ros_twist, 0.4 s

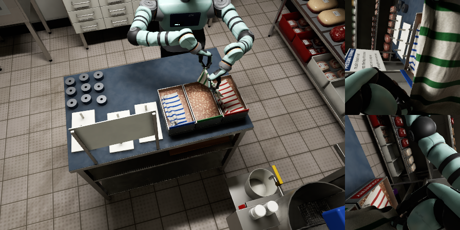R 572 62 1054, 44 8 -89, -17 99 1, 0, tips 15 34 103, 18 45 104, 3 38 106. L 724 86 1053, 55 9 -83, -17 99 0, 0, tips 13 -35 103, 16 -46 105, 4 -42 104. Base. Camera 1436 -189 2075, -50 4 -87, 8 100 0

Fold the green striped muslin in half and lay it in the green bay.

right_twist: {linear: {x: 0.065, y: -0.008, z: -0.002}, angular: {x: 0.01, y: -0.04, z: 0.01}}
right_gripper: {position: 0.000}
right_thumb: {thumb_x: 0.000, thumb_y: 0.000, thumb_z: 0.000}
right_index: {index_x: 0.000, index_y: 0.000, index_z: 0.000}
right_middle: {middle_x: 0.000, middle_y: 0.000, middle_z: 0.000}
left_twist: {linear: {x: 0.063, y: -0.005, z: -0.002}, angular: {x: 0.01, y: -0.06, z: 0.01}}
left_gripper: {position: 0.000}
left_thumb: {thumb_x: 0.000, thumb_y: 0.000, thumb_z: 0.000}
left_index: {index_x: 0.000, index_y: 0.000, index_z: 0.000}
left_middle: {middle_x: 0.000, middle_y: 0.000, middle_z: 0.000}
cmd_vel: {linear: {x: 0.000, y: 0.000}, angular: {z: 0.000}}
